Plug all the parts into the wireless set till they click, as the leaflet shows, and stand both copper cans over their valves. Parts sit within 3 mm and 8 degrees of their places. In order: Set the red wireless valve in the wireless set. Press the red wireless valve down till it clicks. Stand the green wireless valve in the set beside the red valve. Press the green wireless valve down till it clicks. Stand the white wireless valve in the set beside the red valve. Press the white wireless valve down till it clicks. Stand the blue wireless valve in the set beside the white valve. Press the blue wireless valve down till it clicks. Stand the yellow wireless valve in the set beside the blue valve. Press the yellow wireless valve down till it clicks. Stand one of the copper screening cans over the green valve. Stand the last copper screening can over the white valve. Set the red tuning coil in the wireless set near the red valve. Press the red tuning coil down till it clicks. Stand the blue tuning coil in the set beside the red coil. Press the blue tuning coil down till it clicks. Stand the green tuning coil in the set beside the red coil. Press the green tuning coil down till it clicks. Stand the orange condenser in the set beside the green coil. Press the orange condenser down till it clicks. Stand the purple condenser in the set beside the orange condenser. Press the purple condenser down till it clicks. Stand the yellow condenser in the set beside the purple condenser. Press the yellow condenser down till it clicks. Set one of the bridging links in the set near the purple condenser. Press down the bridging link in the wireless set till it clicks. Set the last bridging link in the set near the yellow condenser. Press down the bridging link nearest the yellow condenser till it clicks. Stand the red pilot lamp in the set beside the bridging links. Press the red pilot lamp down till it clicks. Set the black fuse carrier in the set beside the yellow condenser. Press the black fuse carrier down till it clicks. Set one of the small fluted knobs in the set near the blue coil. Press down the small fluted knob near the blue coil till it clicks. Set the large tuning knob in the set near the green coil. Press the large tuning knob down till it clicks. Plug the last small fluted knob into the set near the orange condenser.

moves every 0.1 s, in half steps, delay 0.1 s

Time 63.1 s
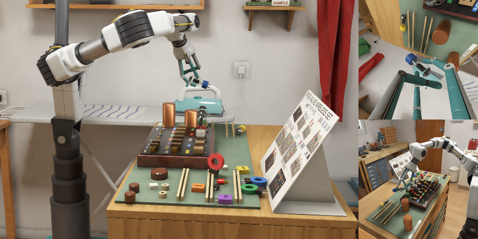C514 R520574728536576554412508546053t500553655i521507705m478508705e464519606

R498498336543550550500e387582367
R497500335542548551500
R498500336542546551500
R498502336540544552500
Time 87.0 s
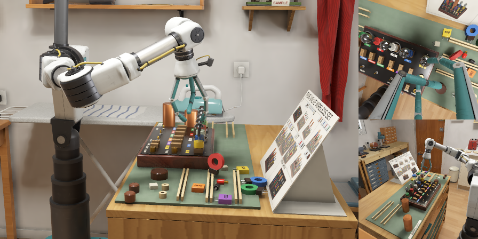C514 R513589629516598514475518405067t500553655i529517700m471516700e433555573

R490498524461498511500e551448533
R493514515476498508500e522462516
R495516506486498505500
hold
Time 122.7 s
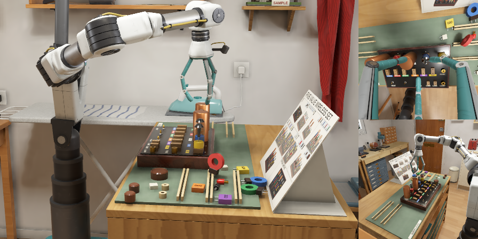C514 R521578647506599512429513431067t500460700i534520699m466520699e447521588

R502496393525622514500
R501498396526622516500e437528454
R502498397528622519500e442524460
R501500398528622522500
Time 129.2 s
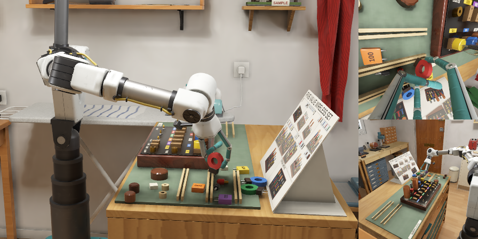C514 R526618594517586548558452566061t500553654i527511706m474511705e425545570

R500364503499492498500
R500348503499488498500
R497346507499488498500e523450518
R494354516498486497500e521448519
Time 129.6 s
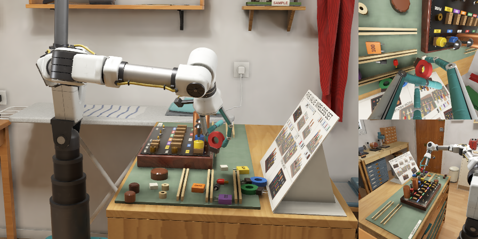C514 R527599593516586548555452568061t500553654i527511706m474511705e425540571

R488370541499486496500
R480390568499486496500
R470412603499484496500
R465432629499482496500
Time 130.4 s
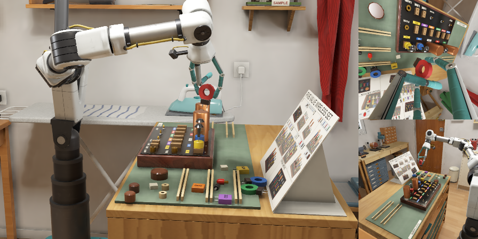C514 R520569620512586549540451577061t500553654i527511706m474511705e426529573

R455494660501480494500
R457498662501480494500
R457504662501480494500
R455510660502482496500
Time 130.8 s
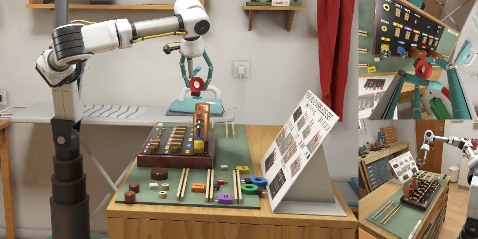C514 R513567646509586550529450581061t500553654i527511706m474511705e427526575

R456518658502482496500e538482525
R457528652504482495500e540482528
R463540633502484496500
R470554608502486496500
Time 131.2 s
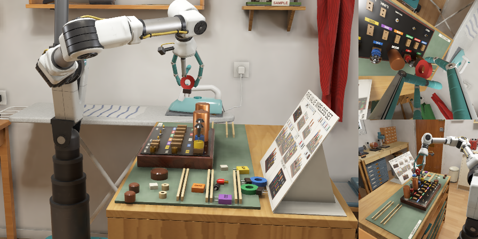C514 R507570671506586551520449584061t500553654i527511706m474511705e434522580

R480578571502488496500
R488598541502490496500
R494614516502490496500
R496618505502492496500
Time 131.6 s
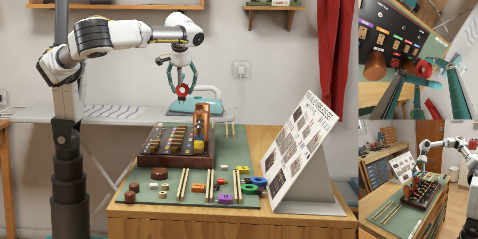C514 R503582685504585552513448585061t500553654i527511706m474511705e440523583

R497604502500494497500
R497580502
R497546502
R498522504
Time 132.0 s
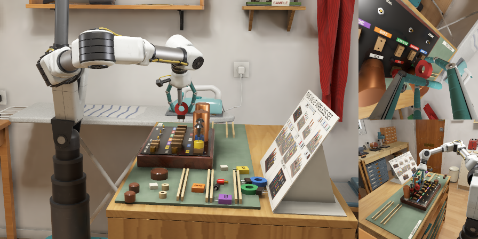C514 R503599686504585552509447585061t500553654i527511706m474511705e442531581

hold
hold
hold
hold
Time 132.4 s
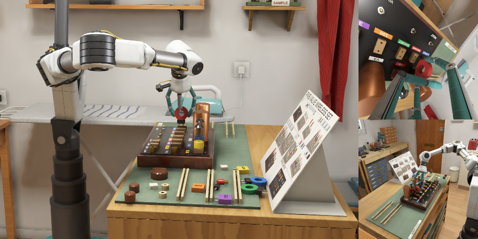C514 R503602686504585552508448585061t500553654i527511706m474511705e443532581

hold
R497502502500496497500
R497504502
R497506502
R500506503
R500506503
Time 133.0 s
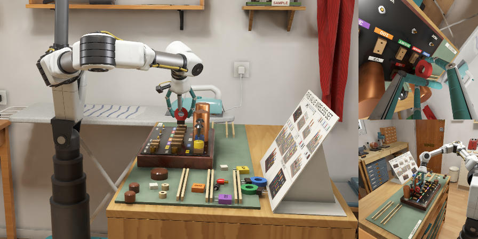C514 R503603686504585553506447585061t500553654i527511706m474511705e443533581

R500506503
R497506502e497498500
R497506502e495498496
R497506502e496500498
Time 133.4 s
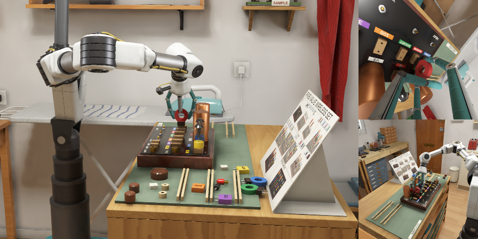C514 R503604686504585553506447585061t500553654i527511706m474511705e443533581

R498506504e496506495
R500508503
R500508503
R497508502
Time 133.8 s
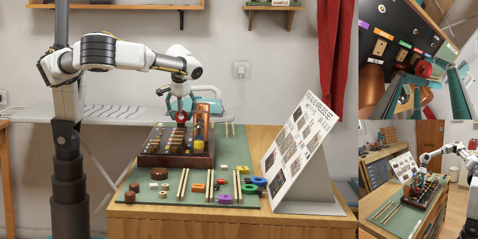C514 R503606686504585553506447585061t500553654i527511706m474511705e443533581

R497506502
R497506502
R498506501
R498508501
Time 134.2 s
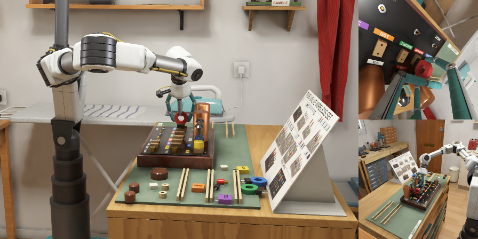C514 R503607686504585553506447585061t500553654i527512706m474511705e443533581

R500508503
hold
hold
hold
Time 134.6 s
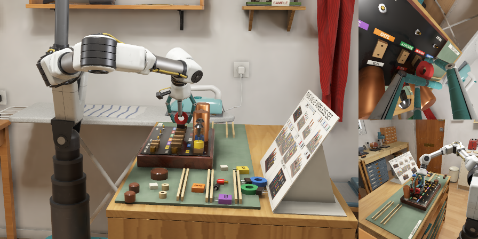C514 R503608686504585553506447585058t500553654i525511706m476511705e443534581

Ri511506500m487508500
R497498502i520512500m478513500
Ri523513499m477513499
Ri512507498m488507498
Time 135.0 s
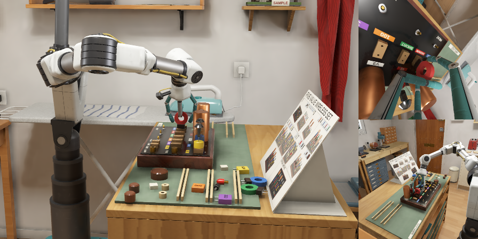C514 R503609686504585553506447585080t500553654i538519706m461520705e443534581

Ri497500496m503500497
Ri493498496m508498497
Ri493498497m507498497
Ri497499498
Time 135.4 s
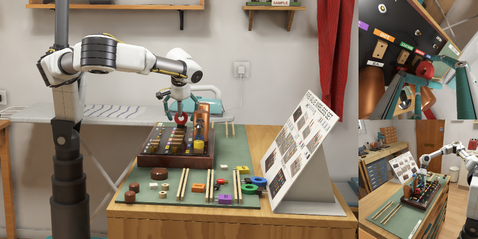C514 R503609686504585553506447585082t500553654i539521701m461522701e443534581

hold
Ri500500499
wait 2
R499482498496498495500
R496464495490492493500
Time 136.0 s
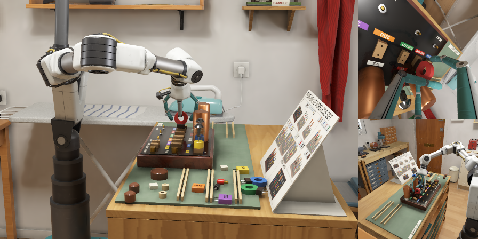C514 R503609686504585553506447585079t500553654i537521700m463521700e443534581

R489446495477482482500
R479436495464474474500
R472434498453468470500
R464436499451466469500
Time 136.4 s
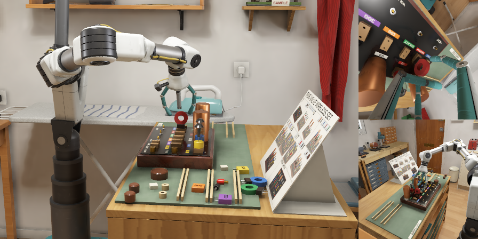C514 R501601684508590542493459591079t500553654i537521700m463521700e443528583

R466450500455470476500
R468466501466476483500
R477490502476484490500
R486510501485490493500
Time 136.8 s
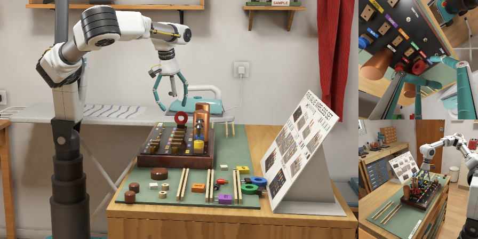C514 R497594683515596522474483595079t500553654i537521700m463521700e444515589

R491514501
R497510502
hold
hold
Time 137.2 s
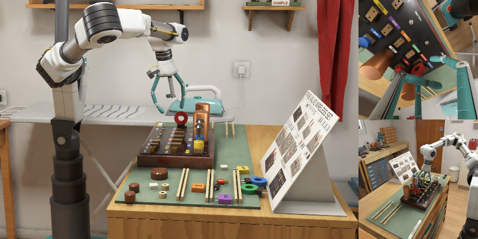C514 R496596682517597518470488595079t500553654i537521700m463521700e445513591

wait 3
R496504501
R496510501e498502497
R496512501
R498510501
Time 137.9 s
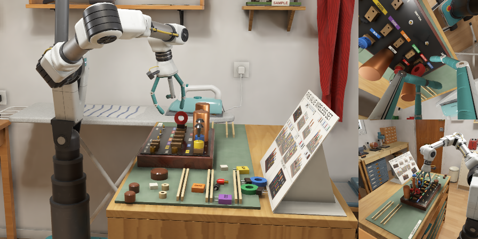C514 R496597682517597518470487595079t500553654i537521700m463521700e445513591

R498510501
R498512501
R497514502
R497516502
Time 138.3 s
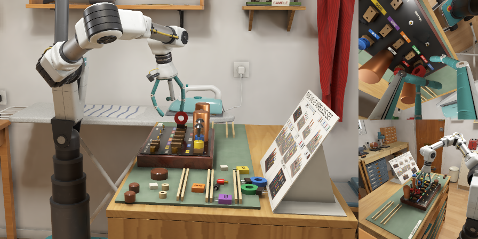C514 R496599682517597518470488595079t500553654i537521700m463521700e445513591

R497518502m503499500
R498520501m506497500
R498524501m510495500
R498526501m512493501
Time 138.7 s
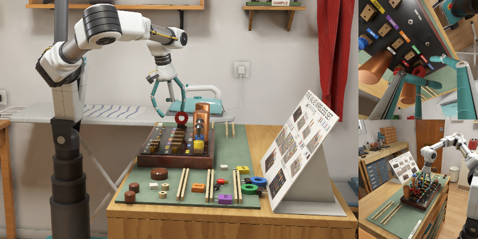C514 R496600682518596519470487595082t500553654i537521700m460524699e445514590

Rm513492502
R496524501m513492504
R496524501493498507500m511493506
Rm512494506
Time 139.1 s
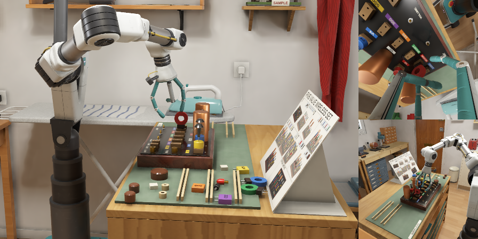C514 R496600683520596521470486594078t500553654i537521700m464520698e444515590

Rm510496505
Rm509498504
R498520501m508499502
R497504502m507500500
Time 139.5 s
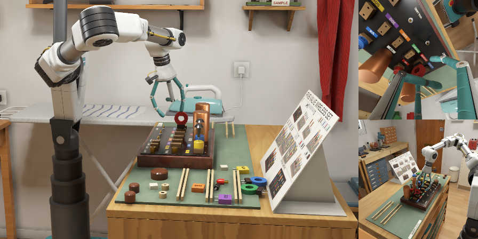C514 R496599682520595522469485594078t500553654i537521700m464520701e444515589

R497478502m507501498
R497444502m506502495
R495422504m501503495
R495416504m495501499e482468506
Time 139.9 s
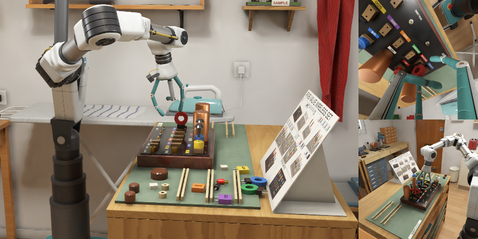C514 R496597682517597519470486594075t500553654i537521700m470521699e444514590

R495438504m494499502
R497464502
hold
Rm499500501
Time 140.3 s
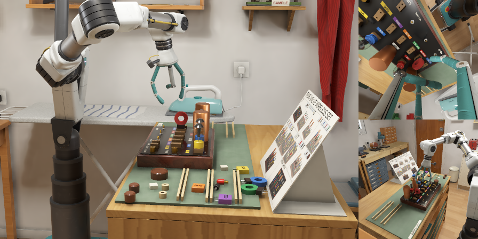C514 R496586682516597518470487595079t500553654i537521700m464521699e442509592

hold
hold
B500497500
B500488500
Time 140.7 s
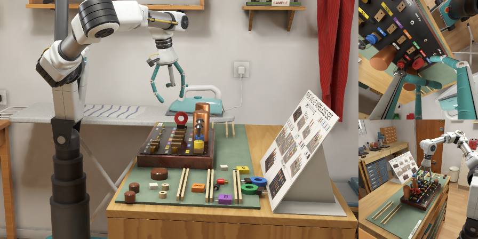C514 R495586682516597518470488595079t500553654i537521700m463522700e442509592

B500474500
B501461501
B501450501
B501443501
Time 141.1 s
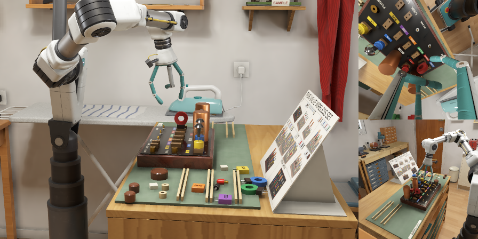C514 R495585672516597517470488595079t500553654i537521700m463522700e441509581

B500440500
B501440500
B501443501
B501449501
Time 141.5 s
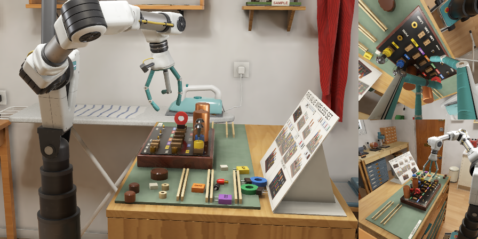C514 R492586643516597518470487594079t500553654i537521700m463522700e439509555

B500457500
B500467500
B500480500
B500492500
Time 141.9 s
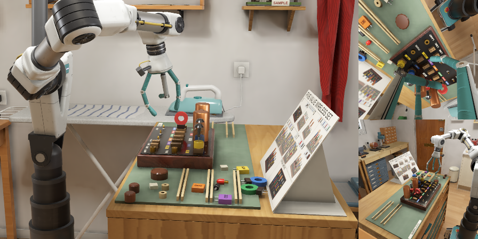C514 R491586626516597519469487594079t500553654i537521700m463522700e439508538

hold
hold
hold
hold
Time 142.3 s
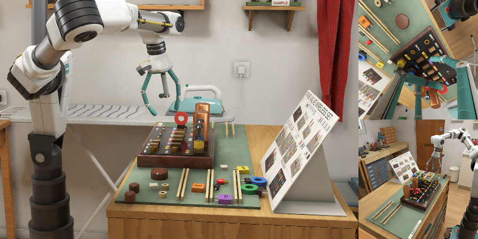C514 R491586628516597518469488594079t500553654i537521700m463522700e439508537

hold
hold
hold
hold
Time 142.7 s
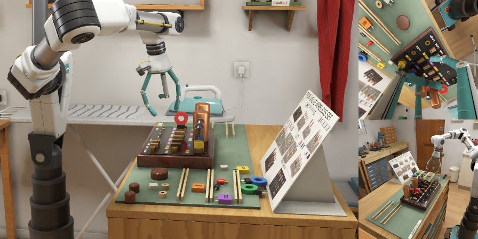C514 R491586626516597518469487594079t500553654i537521700m463522700e438509535

hold
hold
R497496502
Re495514494
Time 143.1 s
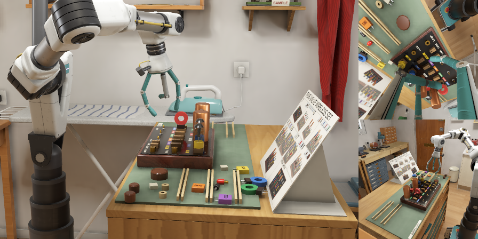C514 R491586626516597518469487594079t500553654i537521700m463522700e438509535

Re495522494
R498496501e495532494
Re497536492
Re498540494
